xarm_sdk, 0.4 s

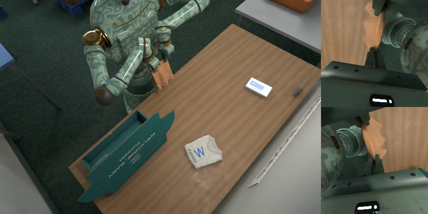R 324 -80 212, 1 19 -98, 100 -1 1, 7. L 320 12 213, 0 -2 -100, -100 1 0, 7. Base. Camera 927 -533 1128, -39 29 -87, 71 70 -9
right.set_servo_cartesian([324.1, -80.3, 211.9, 179.4, -10.9, 89.3])
right.set_gripper_position(56)
left.set_servo_cartesian([319.6, 11.9, 213.2, -180.0, -1.2, -90.7])
left.set_gripper_position(50)
base.move(0.0, 0.0, 0.0)

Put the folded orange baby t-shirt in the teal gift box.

right.set_servo_cartesian([323.8, -80.0, 212.2, 179.4, -10.8, 89.4])
right.set_gripper_position(48)
left.set_servo_cartesian([319.5, 12.6, 213.3, -180.0, -1.2, -90.6])
left.set_gripper_position(40)
base.move(-19.9, -50.6, 0.0)
